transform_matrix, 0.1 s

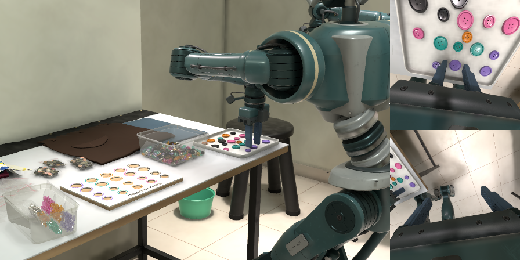R 352 -298 221, 0 0 -100, -5 -100 0, 110. L 355 -1 24, 0 0 -100, 13 -99 0, 35. Base. Camera -876 1333 602, 72 -63 -29, -66 -75 1
right matrix: 0.999 -0.048 0.000 0.352 -0.048 -0.999 0.003 -0.298 0.000 -0.003 -1.000 0.221; gripper: 0.110
left matrix: 0.991 0.134 -0.003 0.355 0.134 -0.991 0.002 -0.001 -0.003 -0.002 -1.000 0.024; gripper: 0.035
base: 0.000 0.000 0.000

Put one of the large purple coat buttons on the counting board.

left matrix: 0.991 0.133 -0.002 0.355 0.133 -0.991 0.001 -0.002 -0.002 -0.002 -1.000 0.017
